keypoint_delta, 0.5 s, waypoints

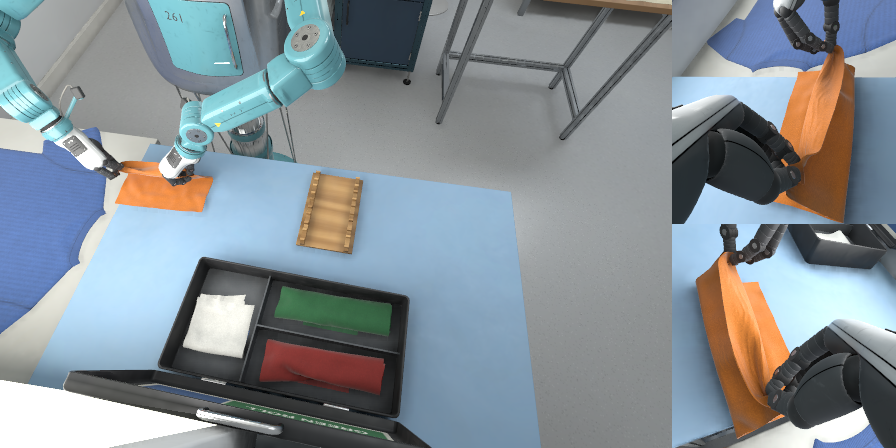R -558 752 560, 9 94 32, 56 22 -80, 0, tips 15 44 122, 22 51 124, 4 54 124. L -362 742 532, 0 94 34, 80 -20 56, 0, tips 15 -44 122, 22 -56 125, 4 -55 124. Base. Camera 1683, 3 89 46, 100 -3 0

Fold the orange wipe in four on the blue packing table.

R496528463503484531503488532t502511495i499493496m501497499 L495528463504485530505489532t502488495i499511496m500503499 B500500500
